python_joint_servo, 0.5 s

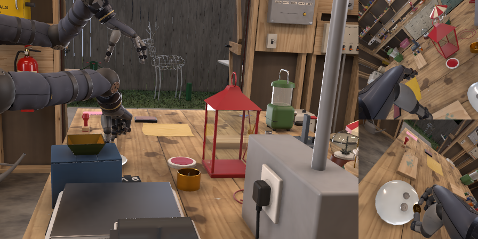R joints 63 35 -73 88 84 -56 -27, 552 -66 880, 0 0 -100, 30 95 0, 11, tips 17 28 107, 18 64 108, 6 44 67, -10 41 59, -22 40 54. L joints 77 35 -56 103 52 -98 53, 592 149 1107, 0 0 -100, -100 0 0, 96, tips 15 12 123, 21 -106 124, 4 -106 125, -13 -107 122, -28 -104 102. Torso joints 711. Camera 556 -1194 1224, 16 96 -23, 99 -16 5
right.servo_j([1.092, 0.606, -1.282, 1.540, 1.463, -0.970, -0.475])
right.gripper.move(0.011)
right.move_thumb(0.017, 0.028, 0.107)
right.move_index(0.018, 0.064, 0.108)
right.move_middle(0.006, 0.044, 0.067)
right.move_ring(-0.010, 0.041, 0.059)
right.move_little(-0.022, 0.040, 0.054)
left.servo_j([1.343, 0.610, -0.979, 1.790, 0.904, -1.702, 0.920])
left.gripper.move(0.096)
left.move_thumb(0.015, 0.012, 0.123)
left.move_index(0.021, -0.106, 0.124)
left.move_middle(0.004, -0.106, 0.125)
left.move_ring(-0.013, -0.107, 0.122)
left.move_little(-0.028, -0.104, 0.102)
torso.move(0.711)

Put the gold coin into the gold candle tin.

right.servo_j([1.157, 0.625, -1.238, 1.435, 1.330, -0.963, -0.156])
right.gripper.move(0.007)
right.move_thumb(0.017, 0.030, 0.106)
right.move_index(0.018, 0.060, 0.107)
right.move_little(-0.021, 0.041, 0.054)
